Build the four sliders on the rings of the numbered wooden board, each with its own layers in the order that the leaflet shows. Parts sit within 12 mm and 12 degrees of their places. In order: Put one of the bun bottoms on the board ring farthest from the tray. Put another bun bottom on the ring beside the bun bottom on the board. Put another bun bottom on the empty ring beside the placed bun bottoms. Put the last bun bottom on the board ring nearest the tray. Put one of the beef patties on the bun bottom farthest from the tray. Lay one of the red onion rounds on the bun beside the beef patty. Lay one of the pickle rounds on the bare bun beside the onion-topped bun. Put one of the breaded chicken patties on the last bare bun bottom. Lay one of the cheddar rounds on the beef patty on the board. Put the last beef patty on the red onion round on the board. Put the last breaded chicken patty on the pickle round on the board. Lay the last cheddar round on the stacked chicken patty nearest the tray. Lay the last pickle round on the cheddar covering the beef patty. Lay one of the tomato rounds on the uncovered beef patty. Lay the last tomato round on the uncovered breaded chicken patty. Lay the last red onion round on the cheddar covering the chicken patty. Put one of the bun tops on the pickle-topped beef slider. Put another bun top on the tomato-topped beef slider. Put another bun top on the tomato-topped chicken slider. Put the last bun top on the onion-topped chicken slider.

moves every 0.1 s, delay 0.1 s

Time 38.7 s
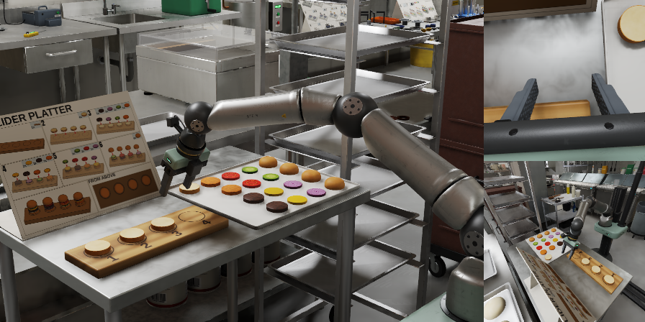C519 R457666682468589533572500570066e560604634

R507504552505500504500
R508504551504500504500
R507504547503500503500
R506505539503501502500
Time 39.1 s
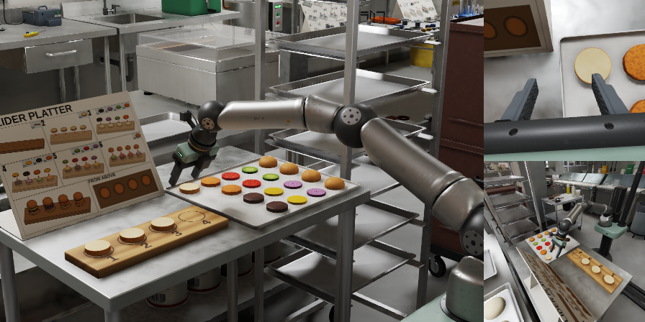C519 R460668705463585538572500570066e562612640

R504507529502501502500
R502505517
R502502508
R500501501
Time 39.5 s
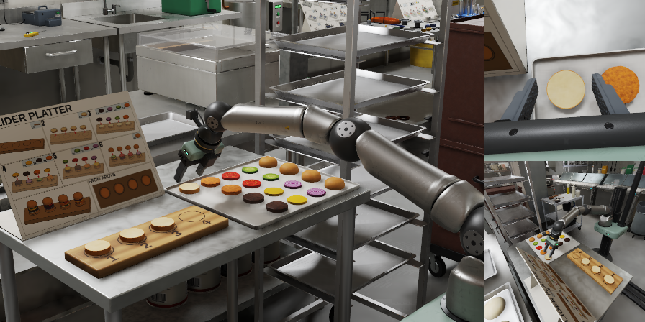C519 R462670716461583540572500569066e560621643

hold
hold
R499510499
R499520499
R500520500
